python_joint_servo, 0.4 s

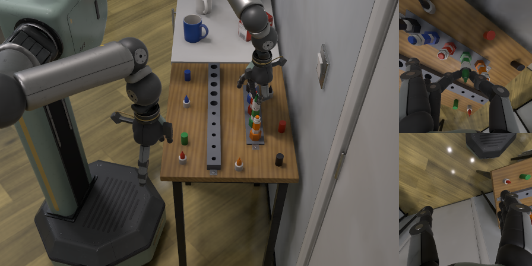R joints 139 57 -128 128 -79 23 64, 418 -301 261, 0 0 -100, 0 100 0, 126, tips 0 -75 145, 23 74 147, 0 74 147, -23 74 147. L joints 110 12 -131 76 -59 27 -76, 623 129 134, -1 1 -100, 64 -77 -1, 11, tips 0 15 145, 23 -89 140, 0 -14 147, -23 -79 145. Torso joints 692. Base. Camera 734 -1008 1156, -18 66 -73, 97 25 -1
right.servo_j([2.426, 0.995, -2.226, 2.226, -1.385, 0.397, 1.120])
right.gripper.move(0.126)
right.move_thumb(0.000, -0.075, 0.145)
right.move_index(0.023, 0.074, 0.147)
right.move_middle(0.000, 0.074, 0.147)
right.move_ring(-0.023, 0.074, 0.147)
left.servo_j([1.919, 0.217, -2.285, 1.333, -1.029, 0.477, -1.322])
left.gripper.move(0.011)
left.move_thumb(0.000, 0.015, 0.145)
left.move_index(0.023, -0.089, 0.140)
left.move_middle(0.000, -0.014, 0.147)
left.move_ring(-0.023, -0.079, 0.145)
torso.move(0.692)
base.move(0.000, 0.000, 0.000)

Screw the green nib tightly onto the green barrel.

right.servo_j([2.428, 0.995, -2.226, 2.226, -1.387, 0.399, 1.120])
left.servo_j([1.932, 0.220, -2.299, 1.354, -1.007, 0.471, -2.237])
left.gripper.move(0.000)
left.move_thumb(0.000, 0.004, 0.140)
left.move_index(0.023, -0.090, 0.140)
left.move_middle(0.000, 0.004, 0.139)
